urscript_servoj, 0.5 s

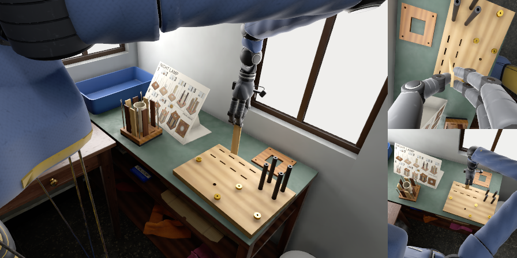R joints 99 43 -123 101 -65 4 -32, 732 -309 1011, -6 0 -100, -100 1 6, 0, tips 0 -12 176, 15 10 178, -15 10 178. Torso joints 911. Camera -178 -670 1611, 70 44 -56, 56 -83 5
servoj([1.7299, 0.7486, -2.1383, 1.7714, -1.1344, 0.0705, -0.5632])
rq_move(255)
set_thumb([0.000, -0.012, 0.176])
set_index([0.015, 0.010, 0.178])
set_middle([-0.015, 0.010, 0.178])
set_torso([0.911])

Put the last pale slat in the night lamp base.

servoj([1.7796, 0.5548, -2.0759, 1.8462, -1.1936, 0.1036, -0.6325])
set_thumb([0.000, 0.006, 0.167])
set_index([0.015, -0.004, 0.171])
set_middle([-0.015, -0.004, 0.172])
